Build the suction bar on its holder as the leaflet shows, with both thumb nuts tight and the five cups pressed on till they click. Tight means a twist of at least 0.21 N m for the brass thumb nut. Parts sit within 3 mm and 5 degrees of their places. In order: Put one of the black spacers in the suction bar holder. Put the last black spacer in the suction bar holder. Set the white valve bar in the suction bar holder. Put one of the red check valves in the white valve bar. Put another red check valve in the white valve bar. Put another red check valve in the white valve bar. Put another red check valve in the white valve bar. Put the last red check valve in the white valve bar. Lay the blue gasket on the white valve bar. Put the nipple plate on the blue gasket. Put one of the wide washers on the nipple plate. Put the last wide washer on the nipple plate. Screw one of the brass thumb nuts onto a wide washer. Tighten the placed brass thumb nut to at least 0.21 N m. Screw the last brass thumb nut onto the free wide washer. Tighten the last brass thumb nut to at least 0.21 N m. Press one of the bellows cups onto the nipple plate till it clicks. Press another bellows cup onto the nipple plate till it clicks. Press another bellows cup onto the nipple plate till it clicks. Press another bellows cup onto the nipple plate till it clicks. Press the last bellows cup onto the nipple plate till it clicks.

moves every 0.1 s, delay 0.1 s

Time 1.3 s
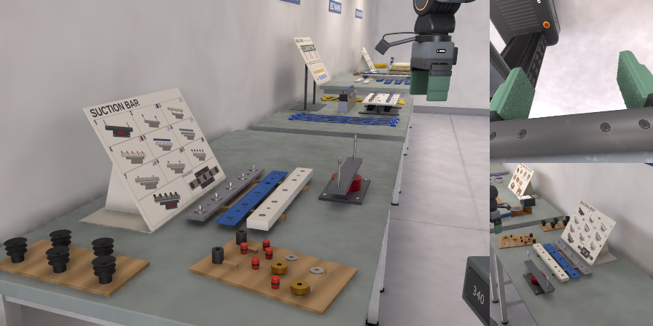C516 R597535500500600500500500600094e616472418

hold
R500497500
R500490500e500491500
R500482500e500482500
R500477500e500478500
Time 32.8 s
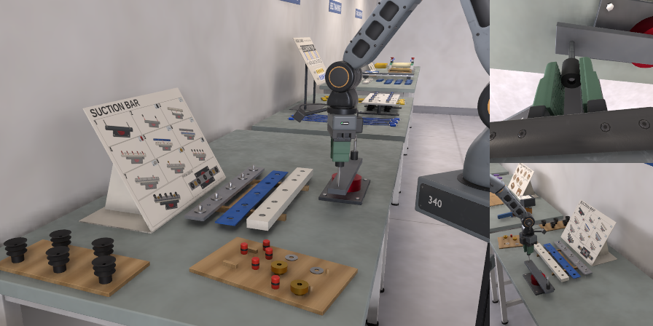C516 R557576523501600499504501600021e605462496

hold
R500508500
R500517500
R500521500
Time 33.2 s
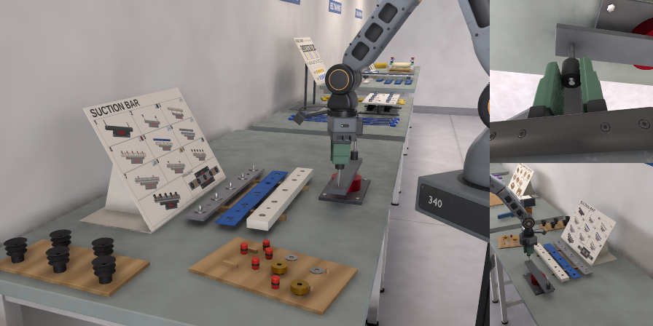C516 R557579523501600499504501600021e603463497

R500521500
R500519500
R500515500
R500508500
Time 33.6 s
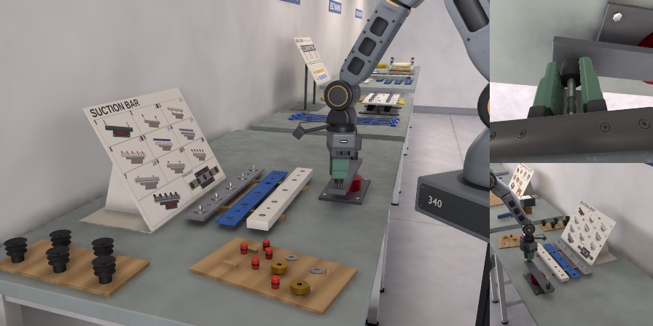C516 R557587523501600499504501600021e598466500

hold
R500500500
hold
R500500500500500500514
R500500500500500500511
hold
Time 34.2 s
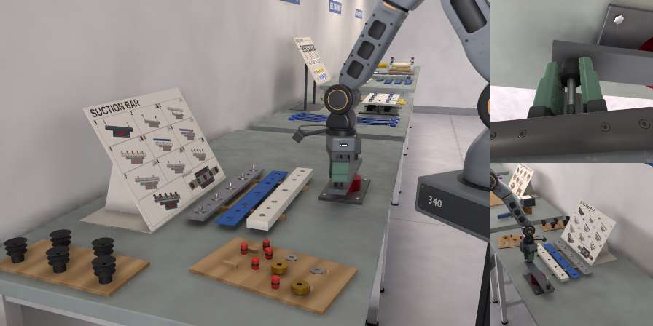C516 R557588523501600499504500600021e597467501

hold
hold
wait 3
R500489500
R500477500
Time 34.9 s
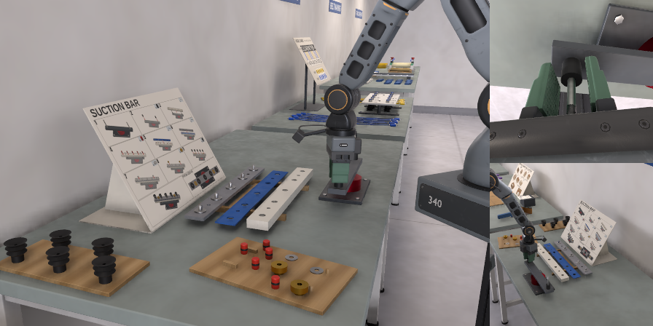C516 R557588523501600499504501600032e597467501

R500470500
R499469500500499500534
R493470502500495500500
R486474503500489500500
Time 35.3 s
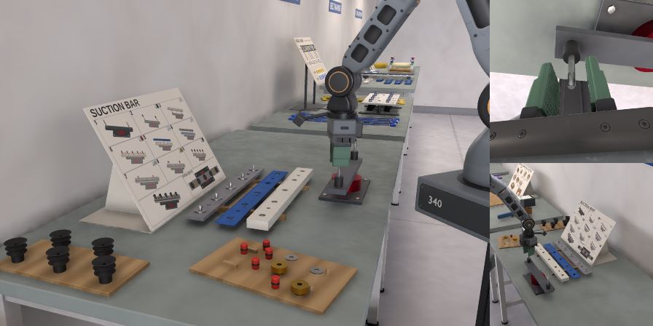C516 R557577523500600500503500600032e605462496

R475485506500479500500
R465496509500470500500
R462503510500467499500
R463506510500466500500
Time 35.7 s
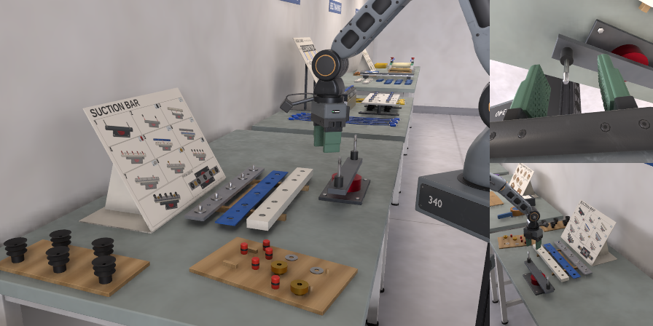C516 R547570526500600500474500597059e603463496

R469512508500467501500
R474520507500467500500
R478528506500467500500
R481532505500467501500
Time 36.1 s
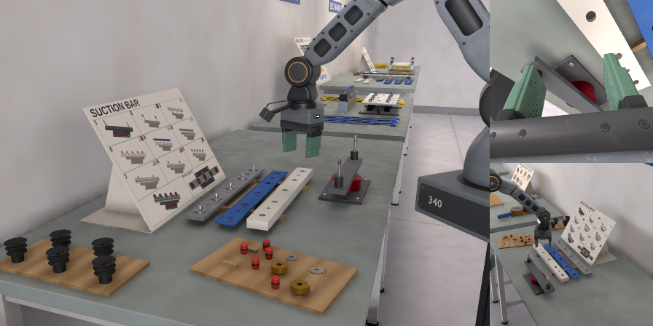C516 R533575529501600500431501572066e591470501

R485532503500472501500
R490530502500479501500
R494526501500488501500
R497520501
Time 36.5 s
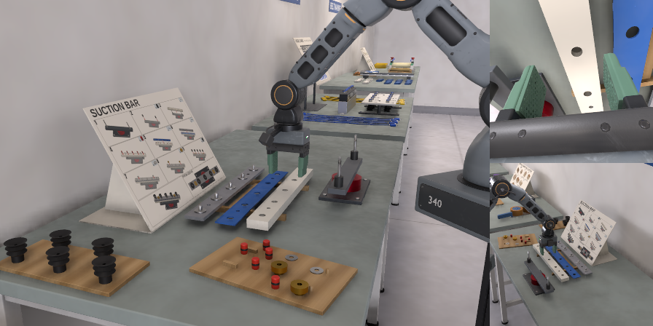C516 R526588531501600500407501538066e581479505

R499511500
hold
hold
hold
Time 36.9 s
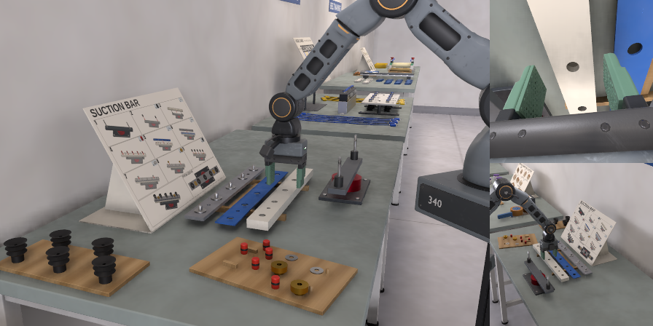C516 R525594531500600500406501534066e578482506

R501506502
R501513504
R500516503
R499515501
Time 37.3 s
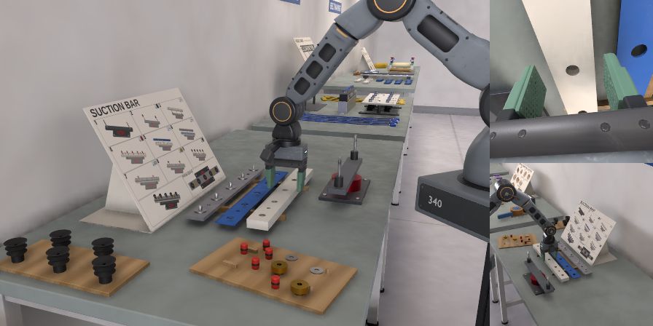C516 R526598532501600499406501535066e577484507

R500513500
R500511500
R500506500
hold
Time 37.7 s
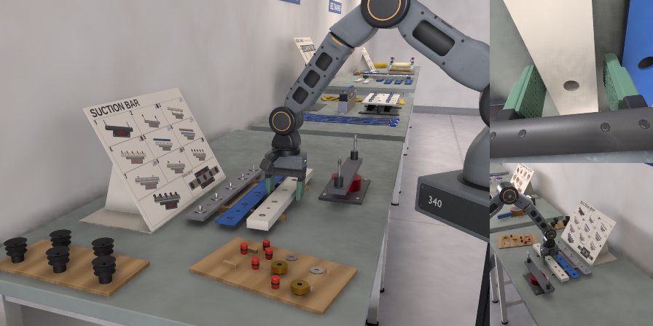C516 R526603532501600500406501535066e574487508

hold
R500500500500500500460
R500501500500500500460
R500501500500500500460
hold
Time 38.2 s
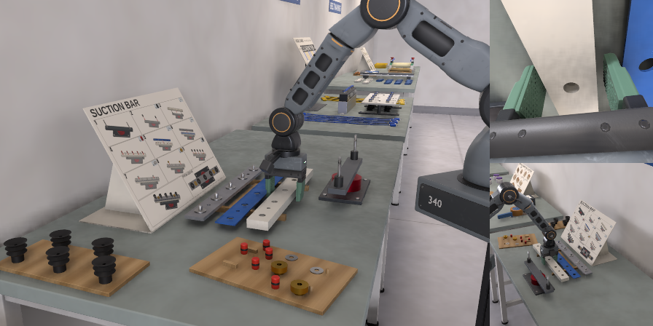C516 R526603532500600500406501535066e574487508

R500499500500500500460
R500499500500500500460
R500500500500500500490
R500500500500500500490
R500499500500500500490
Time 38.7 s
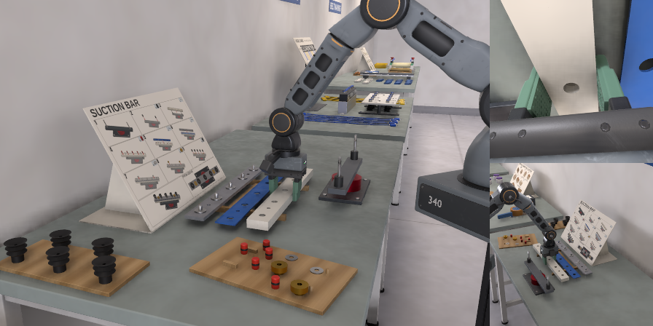C516 R526603532500600500406501535048e574488508

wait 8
R500488500
R500476500
R500465500
R502459502
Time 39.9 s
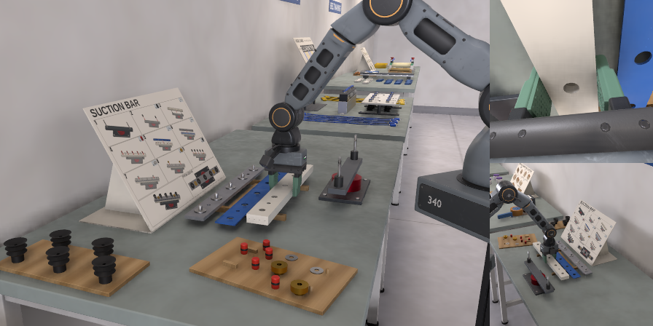C516 R526599532500600500406500535048e576485507

R508455507
R515454512
R523460518
R530467523
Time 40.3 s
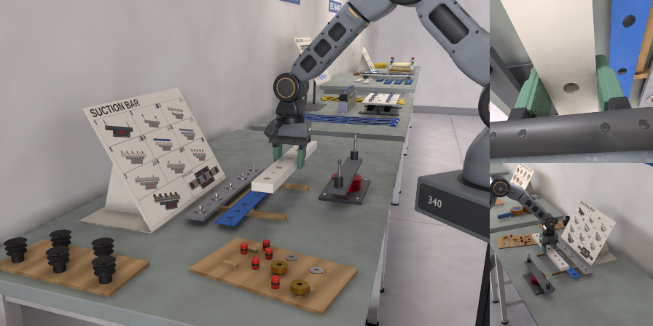C516 R530578536500600500406500534048e589472505

R536473526
R539478526
R540484523
R541489520
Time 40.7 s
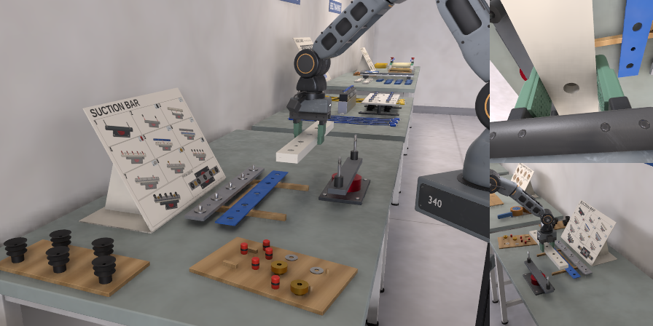C516 R543569545500600499406500534048e598467505

R543495517
R542500514
R535504510
R526507507
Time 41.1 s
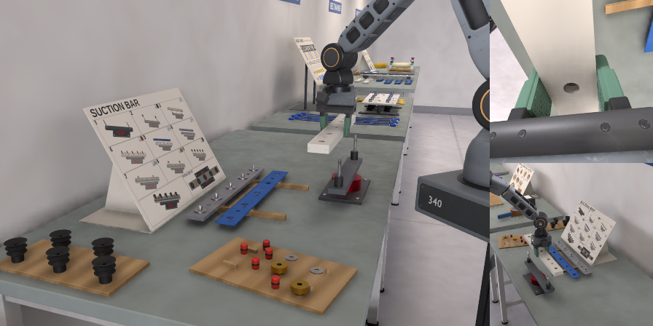C516 R561567553500600499406500534048e608463505

R516511504
R507512503
R502508501
hold
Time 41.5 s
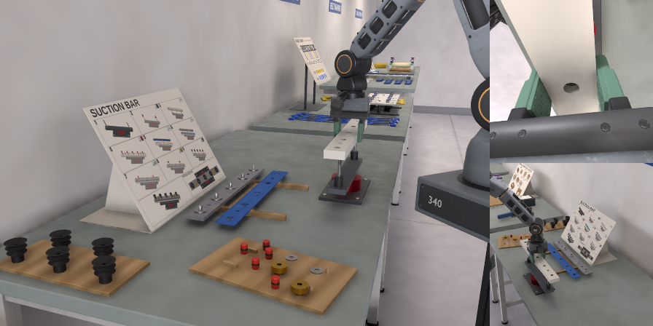C516 R569571555500600499406501534048e609464507

hold
hold
hold
R500500500
R501502500
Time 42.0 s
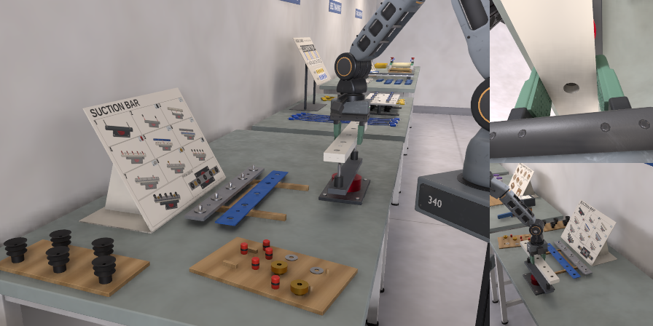C516 R569572555500600499406501535048e609464508

R501504500
R500504500
R500504500
R500504500
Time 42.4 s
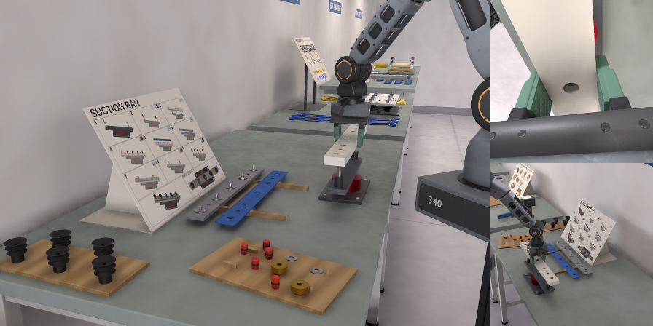C516 R569575555500600499406501535048e608465509

R500504499
R500503499
R500503500
R500504500
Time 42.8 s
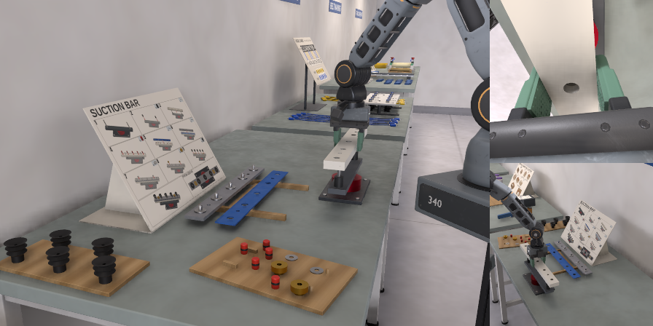C516 R569577555500600499406501535048e607465510

R500504500
R500504500
R500504500
R500504500
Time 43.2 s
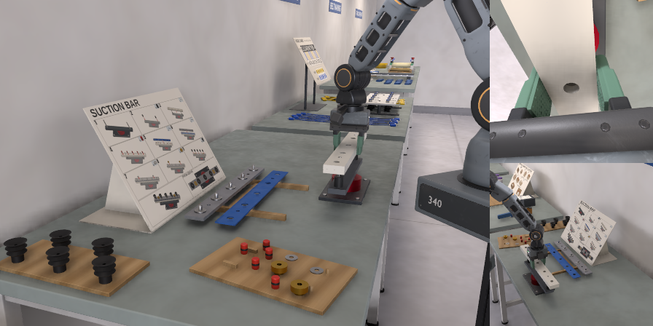C516 R569580555500600499406501535048e606466511

R500504499
R501504499
R501504500
R500504500
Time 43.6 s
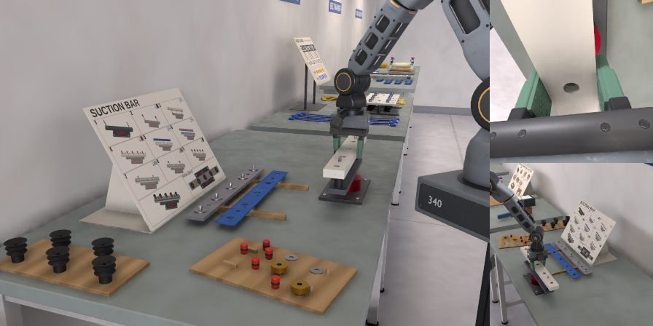C516 R569582555500600499406501535048e605467512

R500503500
R500503500
R500504500
R500504500
